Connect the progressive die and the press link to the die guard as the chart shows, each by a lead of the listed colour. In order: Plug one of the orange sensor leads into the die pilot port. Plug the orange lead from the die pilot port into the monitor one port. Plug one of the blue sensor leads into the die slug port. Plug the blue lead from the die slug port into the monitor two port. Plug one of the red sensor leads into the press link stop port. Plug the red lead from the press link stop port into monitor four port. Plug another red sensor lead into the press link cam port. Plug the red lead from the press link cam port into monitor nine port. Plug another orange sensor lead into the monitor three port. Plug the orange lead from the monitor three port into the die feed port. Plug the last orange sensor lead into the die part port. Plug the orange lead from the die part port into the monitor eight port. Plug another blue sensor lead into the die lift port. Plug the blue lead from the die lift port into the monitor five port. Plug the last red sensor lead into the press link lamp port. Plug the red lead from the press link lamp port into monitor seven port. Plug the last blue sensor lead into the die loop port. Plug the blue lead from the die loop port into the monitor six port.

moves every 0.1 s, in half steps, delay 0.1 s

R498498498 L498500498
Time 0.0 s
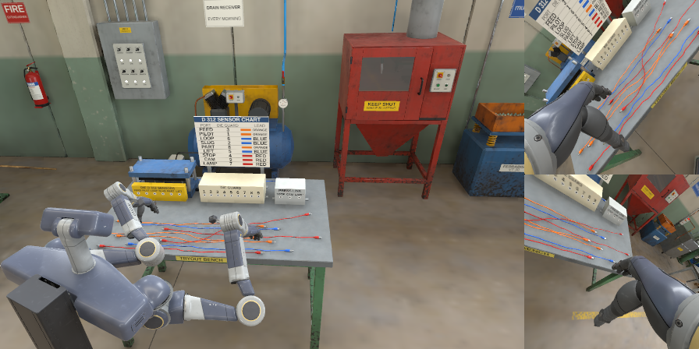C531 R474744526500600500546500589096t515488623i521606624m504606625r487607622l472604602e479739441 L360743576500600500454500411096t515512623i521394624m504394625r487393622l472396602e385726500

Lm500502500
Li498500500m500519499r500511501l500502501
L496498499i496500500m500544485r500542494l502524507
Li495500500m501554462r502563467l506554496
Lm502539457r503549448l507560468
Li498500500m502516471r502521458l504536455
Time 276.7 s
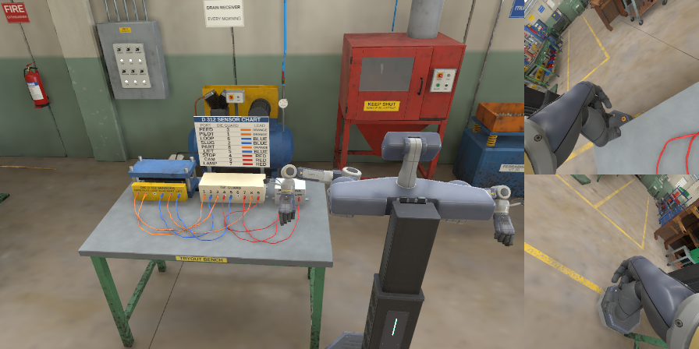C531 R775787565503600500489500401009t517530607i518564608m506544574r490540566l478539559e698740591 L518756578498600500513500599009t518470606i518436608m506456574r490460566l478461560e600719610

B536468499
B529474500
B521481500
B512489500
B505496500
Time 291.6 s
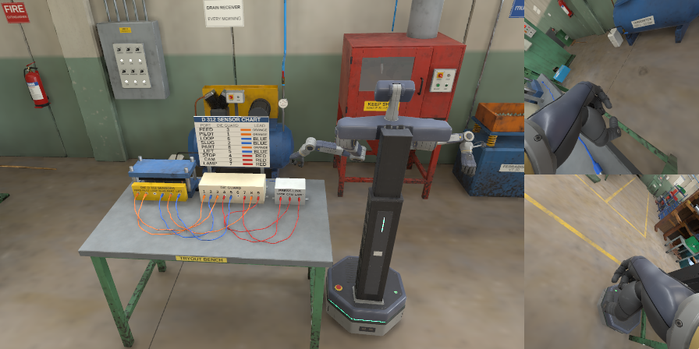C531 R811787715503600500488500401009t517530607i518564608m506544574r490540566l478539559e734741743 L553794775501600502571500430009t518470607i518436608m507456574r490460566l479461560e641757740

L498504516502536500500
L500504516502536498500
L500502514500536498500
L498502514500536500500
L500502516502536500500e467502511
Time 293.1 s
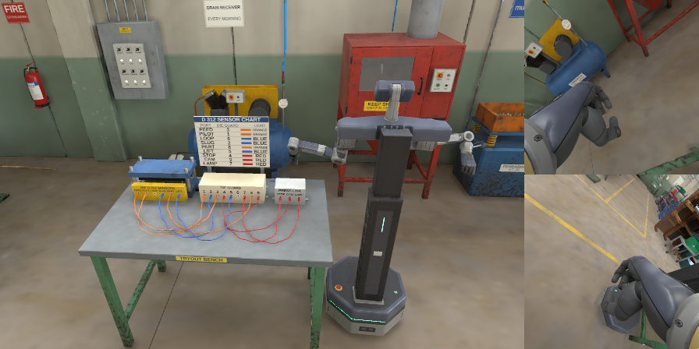C531 R811787715503600500488500401009t517530607i518564608m506544574r490540566l478539559e734741742 L553796788502600499485500401009t518470607i518436608m507456574r490460566l479461560e616761746

hold
B499500500
B492500501
B478500503
B463501505
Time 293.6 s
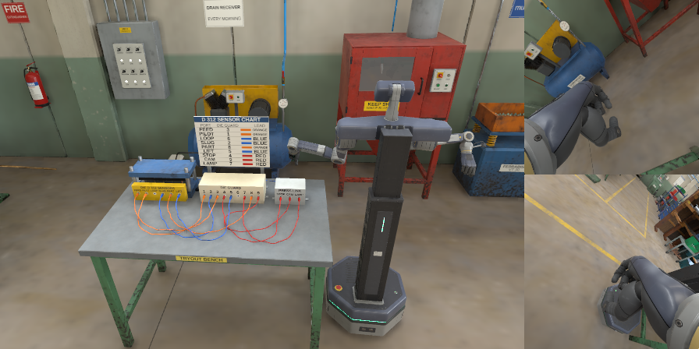C531 R811788715503600499488500401009t517530607i518564608m506544574r490540566l478539559e734741741 L553797788502600499484499401009t518470607i518436608m507456574r490460566l479461560e616761744

L496494486 B452501506
B446501506
B445501506
B450501506
B460500505
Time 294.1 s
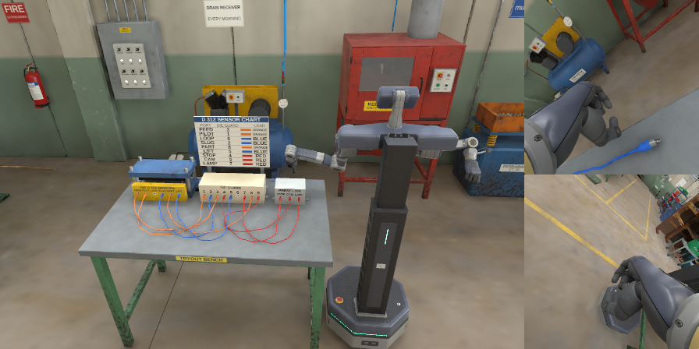C531 R806787691503600500490500400009t517530607i518564608m506544574r490540566l478539559e728741717 L546796758502600500487500401009t518470607i518436608m507456574r490460566l479461560e610761718

B474500504
L503502506500500500500 B489500502
L501502506
hold
hold
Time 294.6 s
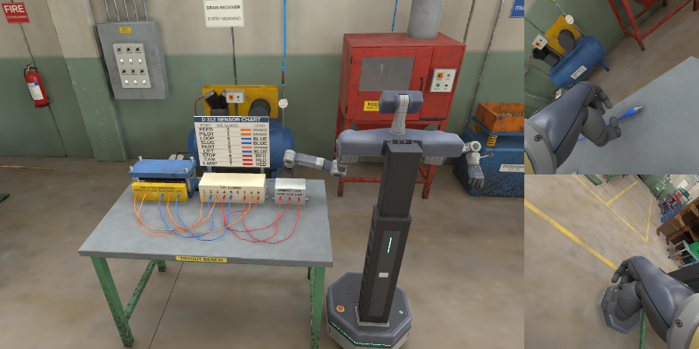C531 R804787681503600500491500400009t517530607i518564608m506544574r490540566l478539559e726740706 L543796746502600500488500401009t518470607i518436608m507456574r490460566l479461560e607761705

hold
hold
hold
hold
hold
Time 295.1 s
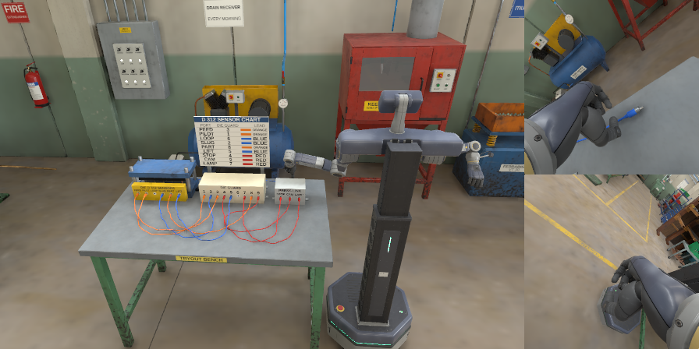C531 R804787681503600500491500400009t517530607i518564608m506544574r490540566l478539559e726741706 L543796745502600500488500401009t518470607i518436608m507456574r490460566l479461560e607761705

L506508497
L513516490500502500500
L521528488
L523536489500502500500
L517538492
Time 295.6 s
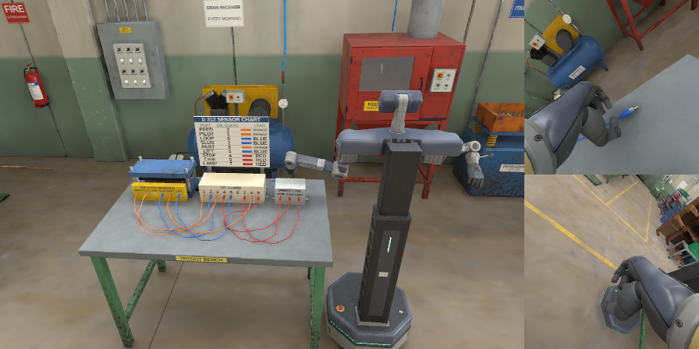C531 R804787681503600500491500400009t517530607i518564608m506544574r490540566l478539559e726741706 L546800744502600500487500401009t518470607i518436608m507456574r490460566l479461560e610763703

L509532495
L504526498
L500520498
L500510498
hold
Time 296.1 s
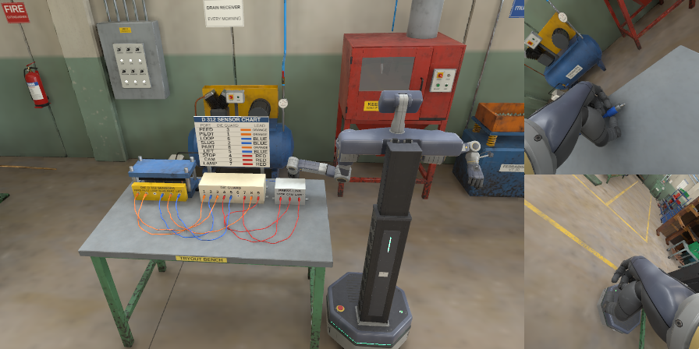C531 R804787681503600500491500400009t517530607i518564608m506544574r490540566l478539559e726740706 L548808744502600500486500401009t518470606i518437607m507456574r490460566l479461560e612766698

Lt500495500i500504501
hold
Li500504501
Li500504501
Lt500499499i500503499
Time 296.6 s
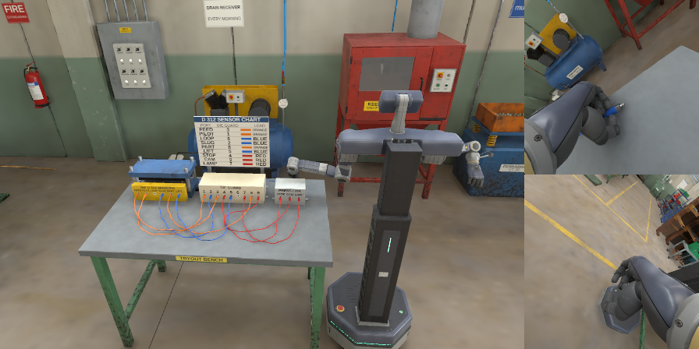C531 R804787681503600500491500400009t517530607i518564608m506544574r490540566l478539559e726741706 L549808744502600500487500401003t518466606i518440607m507456574r490460566l479461560e612766698

Lt501492495i502509495m500500498r500499498l500500498
L497508494t502484491i503515491m500500497r500500497l501500497
Lt502484490i503515491m500500497r500500497
Lt502483491i502516492m500500497r500500497l501499497
Li502516492m500500497r500500497
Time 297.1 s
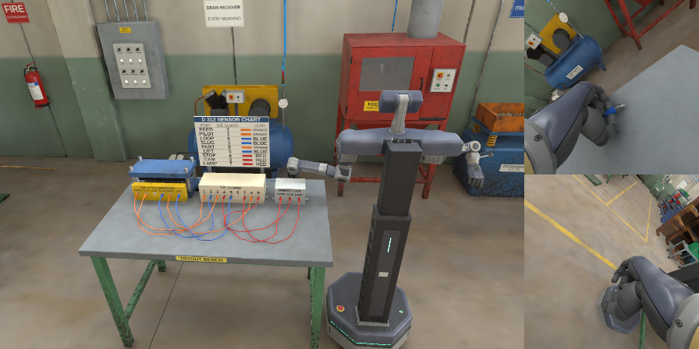C531 R804787681503600500491500400009t517530607i518564608m506544574r490540566l478539559e726741706 L548808744502600500487500401000t518464604i520442605m507456571r490460563l479461557e612766698

Lm500500497r500500497l500500498
Lt503484491m500500497r500499497l500500498
hold
Lm500500497r500499497l500499498e495506492
Le487522473
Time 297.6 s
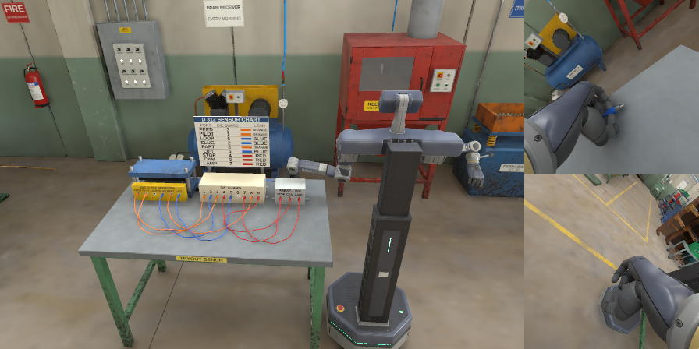C531 R804787681503600500491500400009t517530607i518564608m506544574r490540566l478539559e726741706 L549808744502600500487500401000t517464605i519442606m507456566r490459558l479460553e612767698

Le481532456
Lm500499498r500499499l500499499e476532450
Le474530451
Le473526455
Le473520457
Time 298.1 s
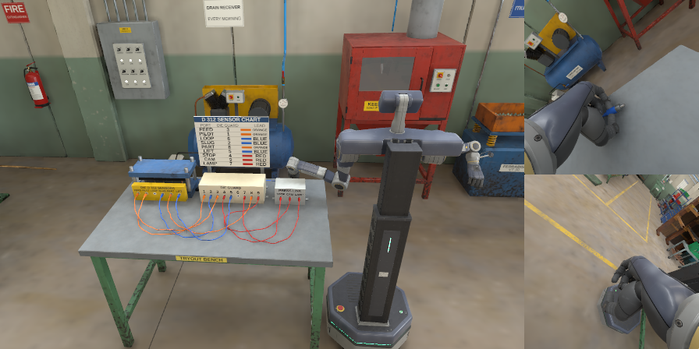C531 R804787681503600500491500400009t517530607i518564608m506544574r490540566l478539559e726741706 L549808744502600500486500401000t518464605i519442606m507455563r490458556l478459551e606775685

Le473516461
Le476514462
Le476512466
Le476510468
Le477508470
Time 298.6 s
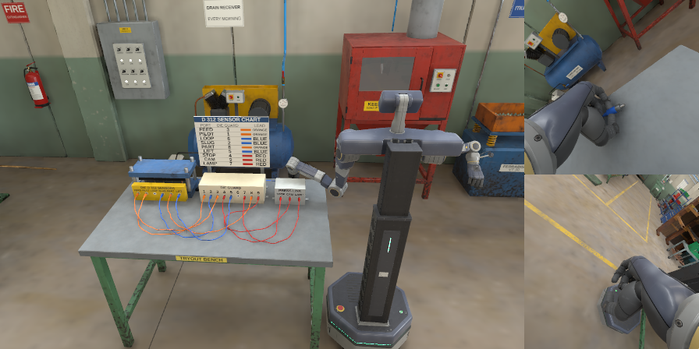C531 R804787681503600500491500400009t517530607i518564608m506544574r490540566l478539559e726741706 L549808744502600500486500401000t518464605i519442606m507455563r490458556l478459551e599778676

Le477506472
Le479504474
Le479504476
Le479502478
Le479502478
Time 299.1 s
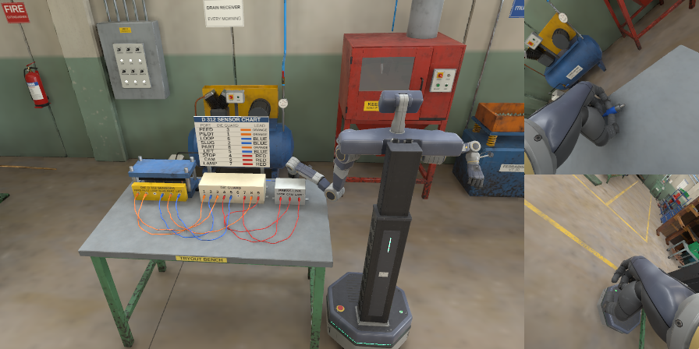C531 R804787681503600500491500400009t517530607i518564608m506544574r490540566l478539559e726741706 L549808744502600500486500401000t518464605i519442606m507455563r490458556l478459551e595780670

Le479502478
Le480500480
Le480498480
Le478498480
Le478498480
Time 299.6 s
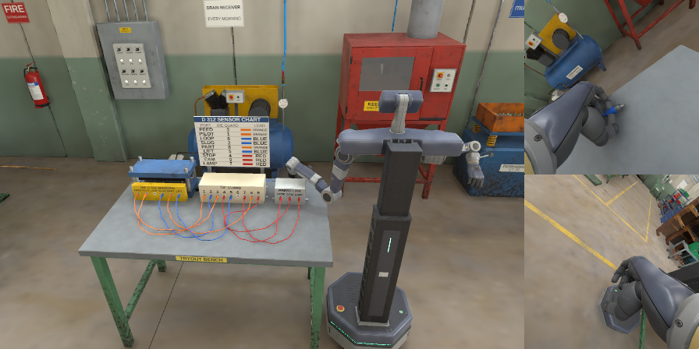C531 R804787681503600500491500400009t517530607i518564608m506544574r490540566l478539559e726740706 L549808744502600500486500401000t518464605i519442606m507455563r490458556l478459551e588780663

Le478498480
Le475496479
Le473494479
Le473494479
Le471492477
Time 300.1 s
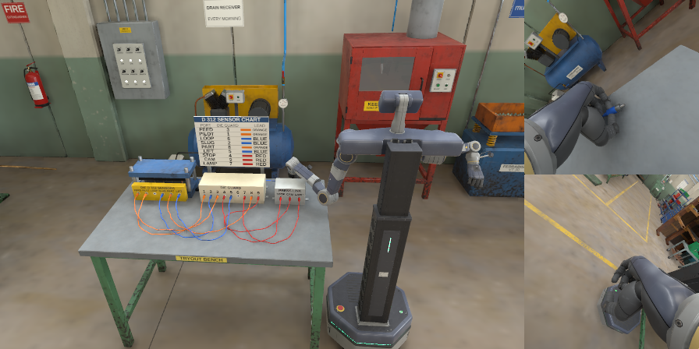C531 R804787681503600500491500400009t517530607i518564608m506544574r490540566l478539559e726740706 L549808744502600500486500401000t518464605i519442606m507455563r490458556l478459551e583779658

L498500498
L500488496e481494494
L502466496500500498500
L506440497502500498500t504483490i503516490r500499499
L518422496506500495500
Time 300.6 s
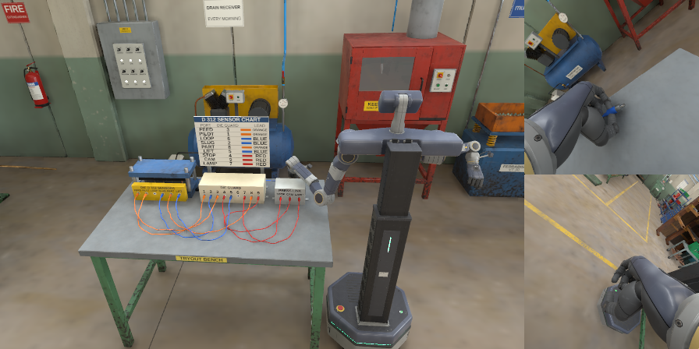C531 R804787681503600500491500400009t517530607i518564608m506544574r490540566l478539559e726741706 L549803743503600500487500401000t518464605i519442607m507455563r490458556l478459551e576777655

L529412493511496489500
L539408490512494485500
L545408491512496485500
L545410491512496485500
L545410491514494482500e486494504
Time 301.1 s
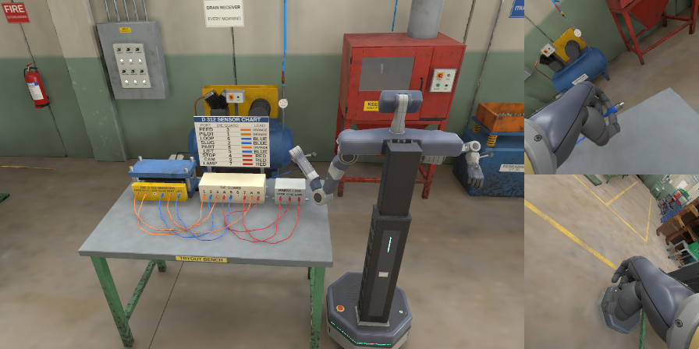C531 R804787681503600500491500400009t517530607i518564608m506544574r490540566l478539559e726741706 L559778742514598511491512401000t519464605i518442607m507455563r490457556l478459551e575776657

L545410491514494482500
L543408489514496482500e475488507
L541408491514496482500e469484510
L537406492514494482500e467482514
L535404492516494482500e468480520
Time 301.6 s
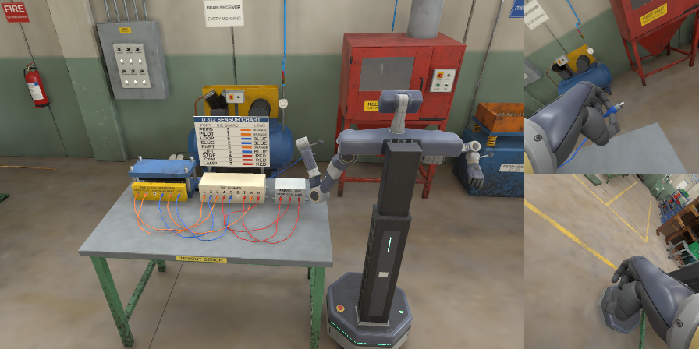C531 R804787681503600500491500400009t517530607i518564608m506544574r490540566l478539559e726741706 L570755741527593523498525403000t519464605i518442607m507455563r490457556l478459551e570774658

L531404492516494480500t502484491e468478522
L525404493518494478500e466476524
L521402494518494480500e462472524
L518402496520494480500
L514400496520494478500
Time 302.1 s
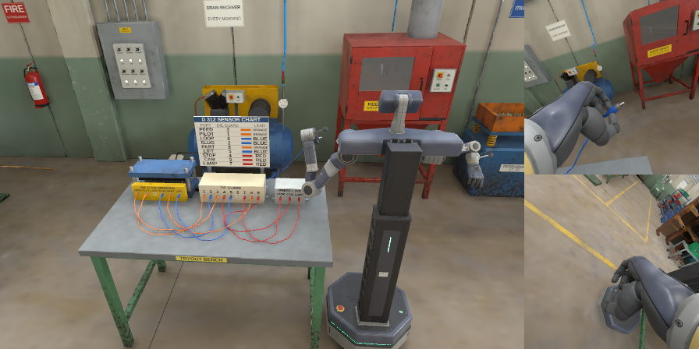C531 R804787681503600500491500400009t517530607i518564608m506544574r490540566l478539559e726741706 L579728740541582539510539408000t519464605i518442607m507455563r490457556l478459551e560767664

L510400497519492476500
L506400497519492476500
L502400498521492475500e471462525
L498400498521492475500e473462525
L496400498521492475500e477460529
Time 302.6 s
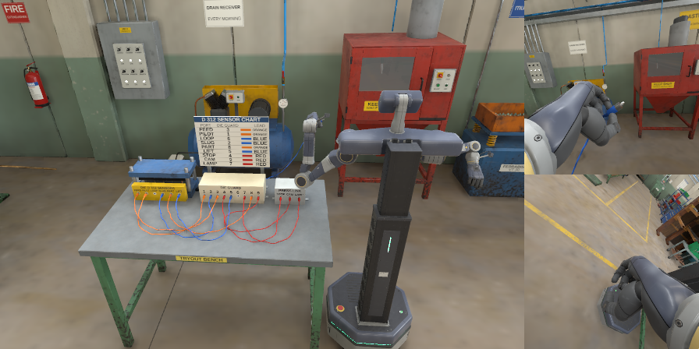C531 R804787681503600500491500400009t517530607i518564608m506544574r490540566l478539559e726741706 L582697741554560558528552420000t519464605i518442607m507455563r490457556l478459551e549754673

L496402498521492475500e479460530
L496402498521492475500e481460532
L496400500521492475500e484456534
L498400500523492475500e490454535
L498402498524490477500e492454535
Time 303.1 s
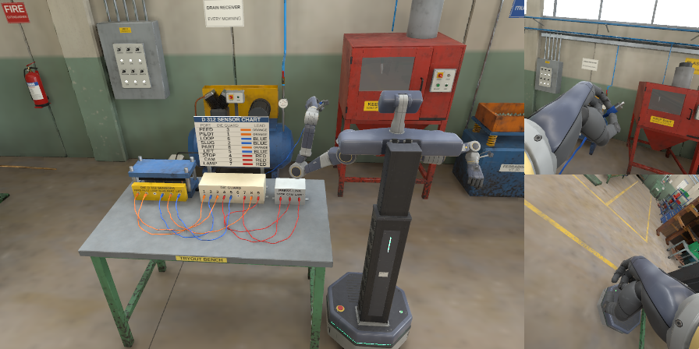C531 R804787681503600500491500400009t517530607i518564608m506544574r490540566l478539559e726741706 L581671742560536571545558432000t519464605i518442607m507455563r490457556l478459551e545744681

L496402498521490475500e494450537
L496400500521492475500e496446539
L498402500522492477500
L498406500522492477500t501484491i504517489
L500418498518492480500
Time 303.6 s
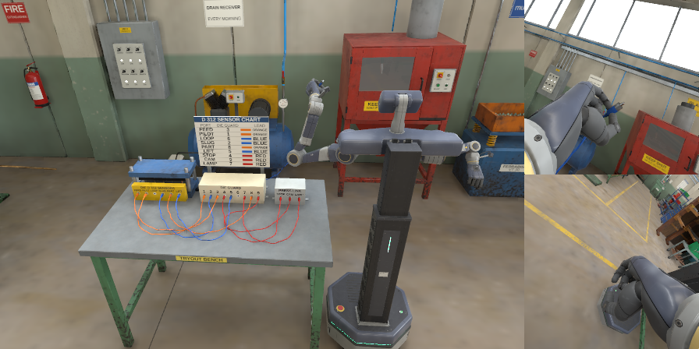C531 R804787681503600500491500400009t517530607i518564608m506544574r490540566l478539559e726741706 L580639743559504581565557450000t519464605i518442607m507455563r490457556l478459551e543726693

L500432498514494484500
L500442498513496487500e506464519
L500448496511496487500
L500452496511496489500
L500450498511496489500
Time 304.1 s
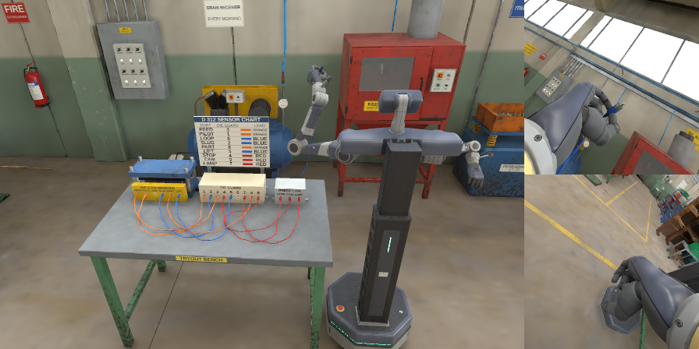C531 R804787681503600500491500400009t517530607i518564608m506544574r490540566l478539559e726740706 L580621743554486583575553460000t519464605i518442607m507455563r490457556l478459551e545715699

L502456498509496491500
L502466496505496493500
L502478496504498496500
L500490496
hold
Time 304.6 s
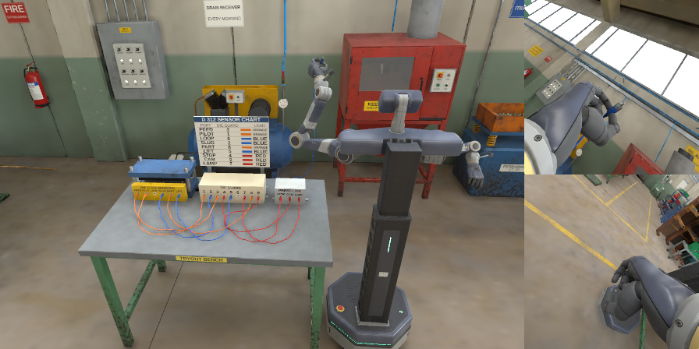C531 R804787681503600500491500400009t517530607i518564608m506544574r490540566l478539559e726740706 L580612743551478583579550465000t519464605i518442607m507455563r490457556l478459551e547709702

hold
hold
hold
hold
hold
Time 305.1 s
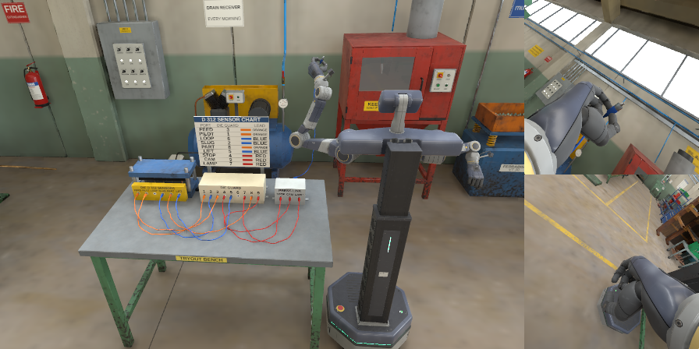C531 R804787681503600500491500400009t517530607i518564608m506544574r490540566l478539559e726740706 L580612743551478583579550465000t519464605i518442607m507455563r490457556l478459551e547709702

hold
hold
hold
hold
Lt501484492
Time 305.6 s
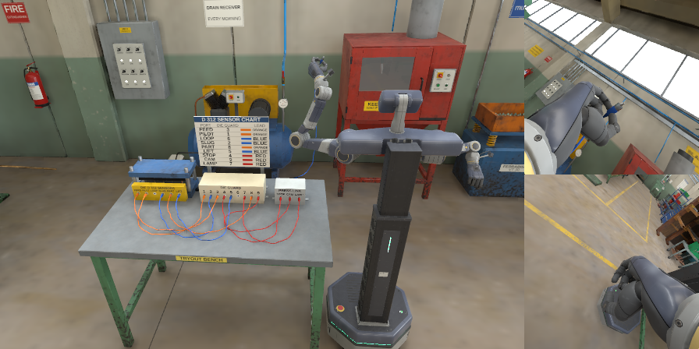C531 R804787681503600500491500400009t517530607i518564608m506544574r490540566l478539559e726740706 L580612743551478583579550465000t519464605i518442607m507455563r490457556l478459551e547710702

B497500500
B490500500
B481500500
B471501500
B461501500
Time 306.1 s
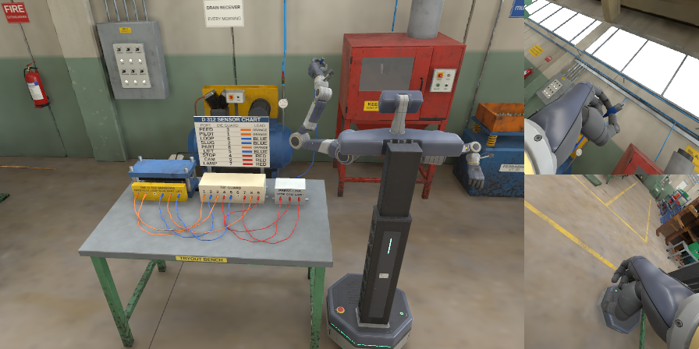C531 R803788676503600499491500400009t517530607i518564608m506544574r490540566l478539559e725740698 L580612739551478583579550465001t518464605i519442607m507455563r490457556l478459551e546709694

B453501500
B447501501
B442501501
B438501500
B435501500
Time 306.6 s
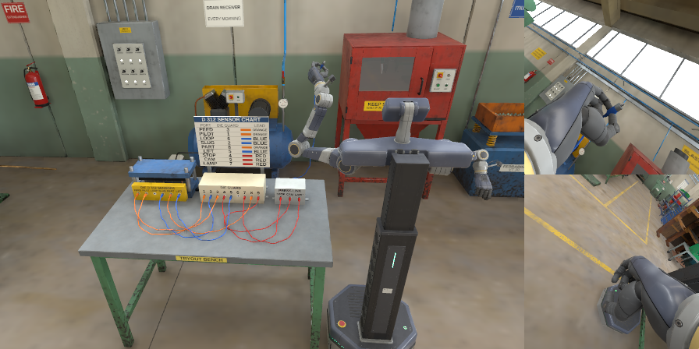C531 R799787647503600500492500400009t517530607i518564608m506544574r490540566l478539559e721740668 L575612709551478583579550465001t518464605i519442607m507455563r490457556l478459551e542709664

B434501500
B434501500
B435501500
B438501501
B443501501
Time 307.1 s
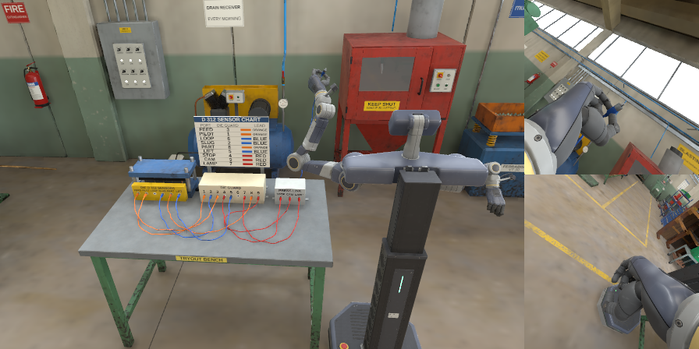C531 R794787611503600500492500400009t517530607i518564608m506544574r490540566l478539559e716740632 L571612672551478583579550465001t518464605i519442607m507455563r490457556l478459551e538710628

R500500500 B449500500
B456500500
B463501500
B472501500
B482500500
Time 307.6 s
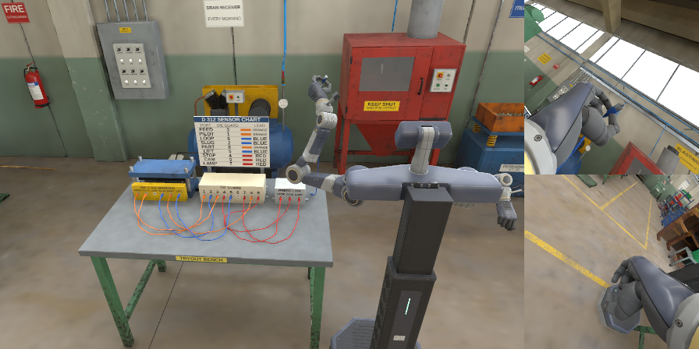C531 R791787586503600500492500400009t517530607i518564608m506544574r490540566l478539559e713740609 L568612647550478583579550465001t518464605i519442607m507455563r490457556l478459551e535710606

B491500500
B495503500
L502500504 B491508500
B482515500
B473522500
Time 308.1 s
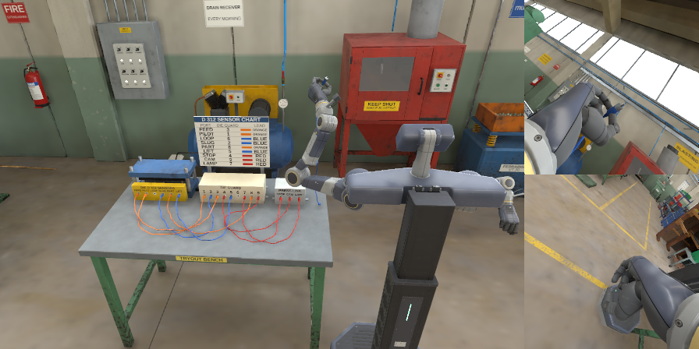C531 R789788582502600499492499400009t517530607i518564608m506544574r490540566l478539559e709740604 L566612644551479584579550465001t518464605i519442607m507455563r490457556l478459551e531709600

B465528501
B459532501
B454536500
B452539500
B451540500
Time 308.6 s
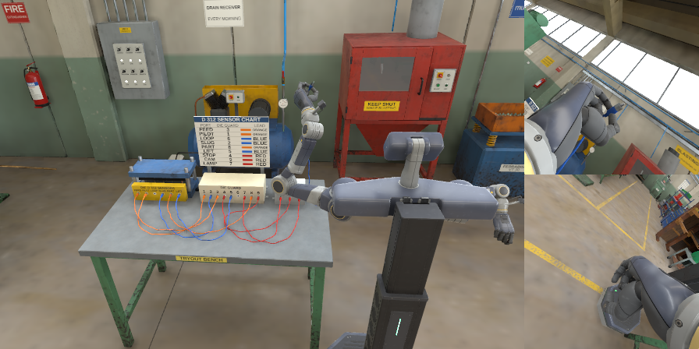C531 R769787560503600500492500400009t517530607i518564608m506544574r490540566l478539559e688741583 L545612621550478584579550465001t518464605i519442607m507455563r490457556l478459551e510709578

B451540500
B452538500
B455535500
B460532500
B467527500
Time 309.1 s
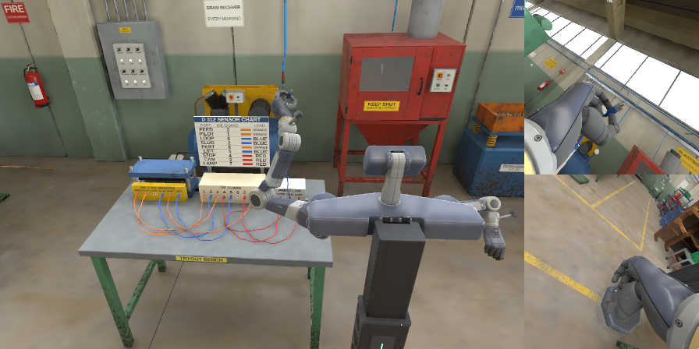C531 R744787537503600500492500400009t517530607i518564608m506544574r490540566l478539559e665740559 L520612597550478584579550465001t518464605i519442607m507455563r490457556l478459551e487710555

B475521501
B483514501
B491507500
B497505499
B499511500
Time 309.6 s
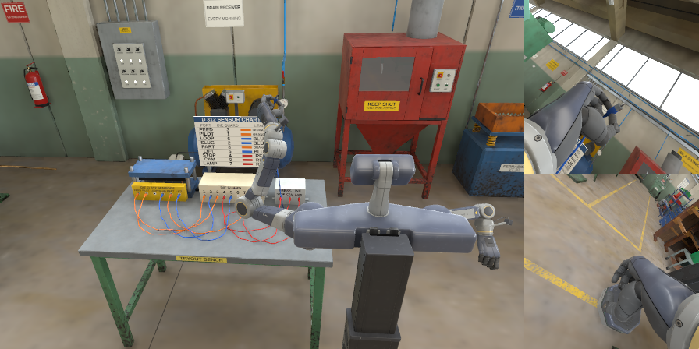C531 R735787528503600500492500400009t517530607i518564608m506544574r490540566l478539559e657740552 L510612588550478584579550465001t518464605i519442607m507455563r490457556l478459551e479709548

B499523500
B498534500
B497544500
B496552501
B496557501
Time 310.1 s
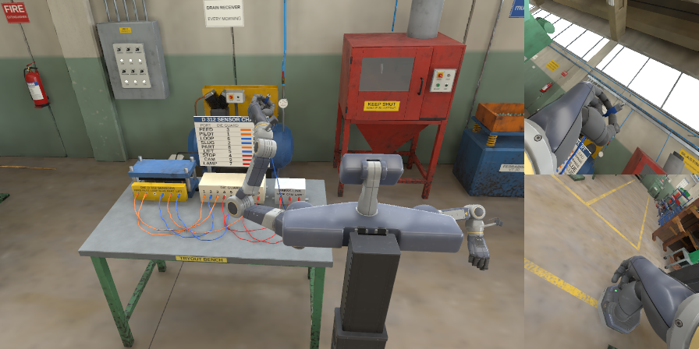C531 R718787529503600500492500400009t517530607i518564608m506544574r490540566l478539559e636740553 L494612589550478584579550466001t518464605i519442607m507455563r490457556l478459551e458710548

B496559500
B496559500
B496558500
B496554500
B496548500
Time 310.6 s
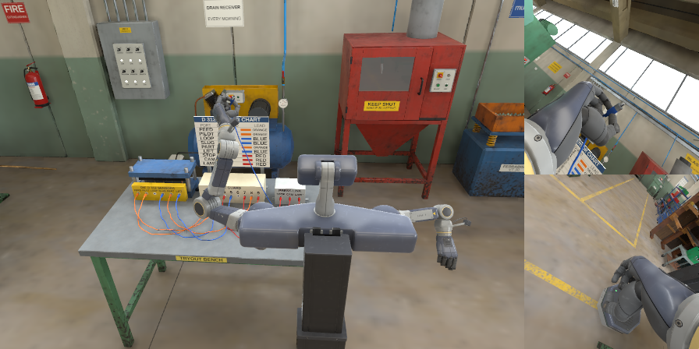C531 R685787530503600500492500400009t517530607i518564608m506544574r490540566l478539559e604740554 L461612590550478584579550465001t518464605i519442607m507455563r490457556l478459551e426709549

B497539501
B498530501
B499519500
hold
hold
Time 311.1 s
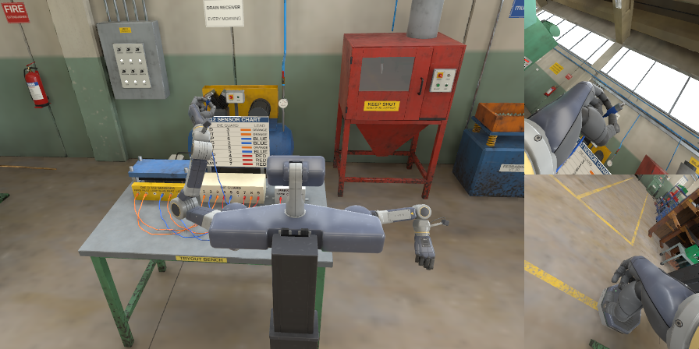C531 R667787531503600500492500400009t517530607i518564608m506544574r490540566l478539559e590740555 L442612591550478584580550466001t518464605i519442607m507455563r490457556l478459551e412709550

hold
hold
hold
hold
hold
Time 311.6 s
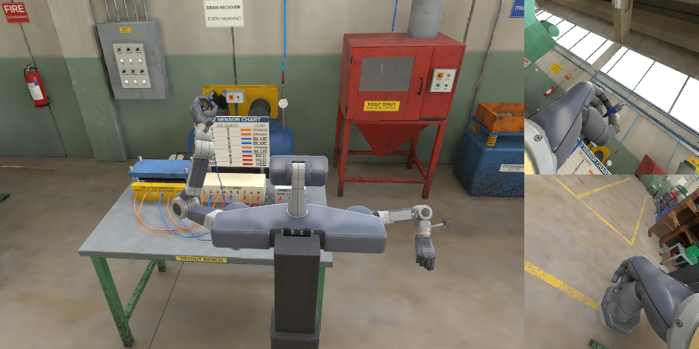C531 R669787531503600500492500400009t517530607i518564608m506544574r490540566l478539559e590740555 L445612591550478584579550466001t518464605i519442607m507455563r490457556l478459551e412709550

Lt501484492i504517488
hold
hold
hold
hold
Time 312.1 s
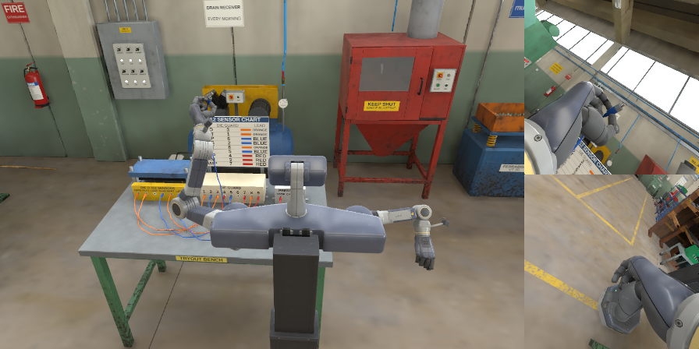C531 R668787531503600500492500400009t517530607i518564608m506544574r490540566l478539559e590740555 L444612591550478584579550466001t518465606i519442606m507455563r490457556l478459551e412709550

hold
L488500497498500500500
L474500497496498500500
L451502495494498501500
L433504495492496499500
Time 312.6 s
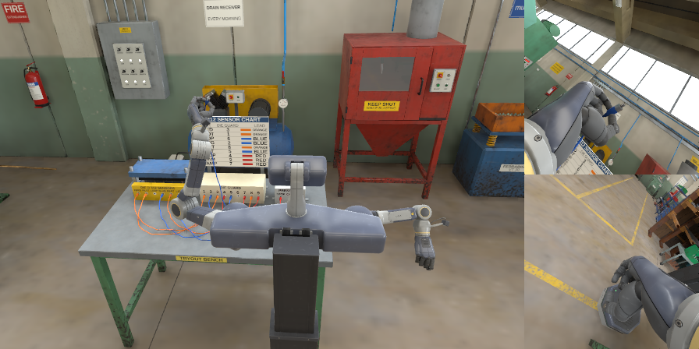C531 R668787531503600500492500400009t517530607i518564608m506544574r490540566l478539559e590740555 L441612591550479584580550465001t518465606i519442606m507455563r490457556l478459551e411710549

L421506496490496499500e477506468
L417508497486496499500
L419520498484494500500
L430536501482492500500
L448560507478492500500
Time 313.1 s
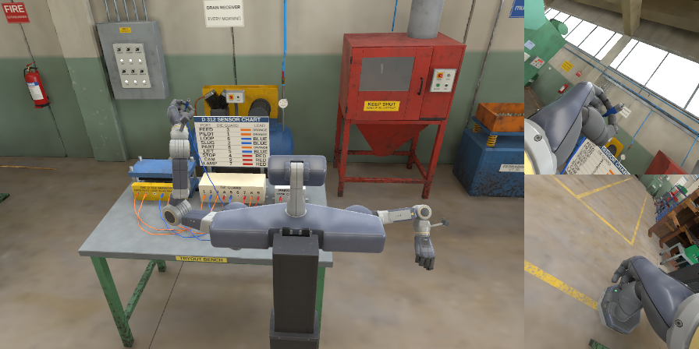C531 R668787531503600500492500400009t517530607i518564608m506544574r490540566l478539559e590740555 L420616591546489588581545463001t518465606i519442606m507455563r490457556l478459551e405711541

L465582510474490501500e487536469
L475592511472490501500
L481592510472490499500
L485594512472490501500
L483594512472490501500
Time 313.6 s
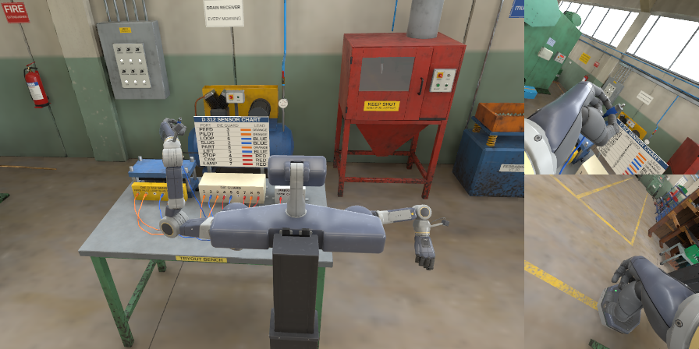C531 R668787531503600500492500400009t517530607i518564608m506544574r490540566l478539559e590740555 L409641595537513592585534461001t517465606i519442606m507455563r490457556l478459551e403723533

L483594512472490499500e500536476
L483594512472490499500e502534478
L481594512472490501500e504534479
L483594512472490501500
L483594514472490501500
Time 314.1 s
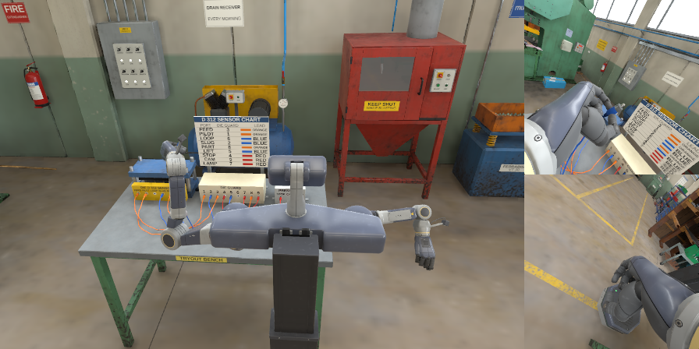C531 R668787531503600500492500400009t517530607i518564608m506544574r490540566l478539559e590740555 L404669599528538588589524461001t517465606i519442606m507455563r490457556l478459551e404734527

L481594514472490501500
L481594514472490499500e508528483
L483594514472490499500
L483594512472490501500
L483594514472492501500
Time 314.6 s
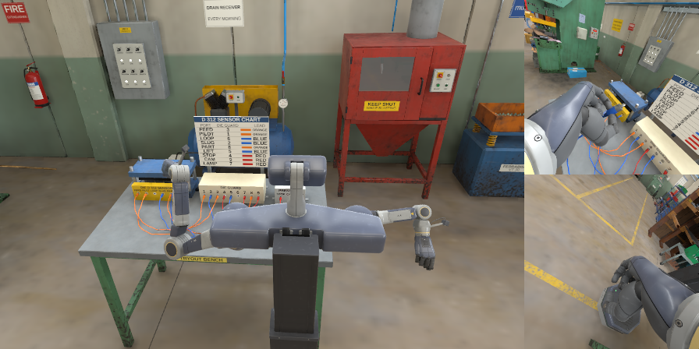C531 R668787531503600500492500400009t517530607i518564608m506544574r490540566l478539559e590740555 L398697603520560577593513465001t517465606i519442606m507455563r490457556l478459551e407743523

L482594516472490499500e509520493
L482594516472490499500e507518493
L483584512474492501500e510516497
L487572511478492500500e510514499
L491550507486494499500
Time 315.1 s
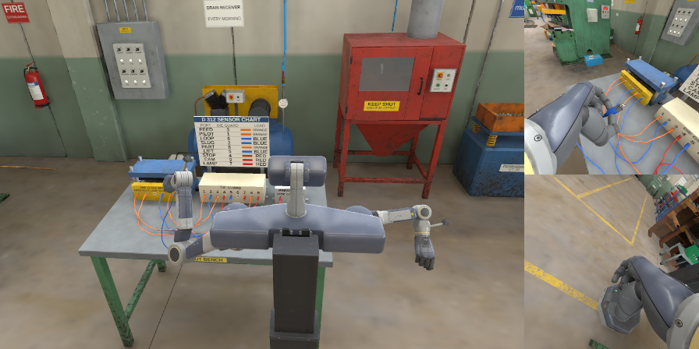C531 R668787531503600500492500400009t517530607i518564608m506544574r490540566l478539559e590740555 L393723607515578561595505470001t517465606i519442606m507455563r490457556l478459551e410749521

L496530502492496501500
L498512500
L500502498498500500500
hold
hold
